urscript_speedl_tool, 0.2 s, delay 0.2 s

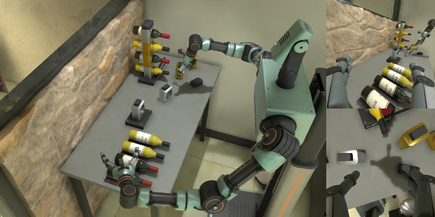R 124 1167 1519, -21 97 14, 61 2 79, 94, tips 0 -56 145, 12 55 147, -12 55 147. L -187 1094 849, -25 12 96, 97 0 25, 126, tips 0 75 145, 12 -74 147, -12 -74 147. Base. Camera 1327, 0 70 72, 100 0 0

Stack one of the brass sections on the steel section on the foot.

speedl(in_tool([0.105, 0.151, 0.031, 0.15, 0.18, -0.50]), a=5) # right
rq_move(62) # right
set_thumb([0.000, 0.000, 0.000]) # right
set_index([0.000, 0.000, 0.000]) # right
set_middle([0.000, 0.000, 0.000]) # right
speedl(in_tool([0.000, 0.000, 0.000, 0.00, 0.00, 0.00]), a=5) # left
rq_move(0) # left
set_thumb([0.000, 0.000, 0.000]) # left
set_index([0.000, 0.000, 0.000]) # left
set_middle([0.000, 0.000, 0.000]) # left
set_base([0.000, 0.000, 0.00])
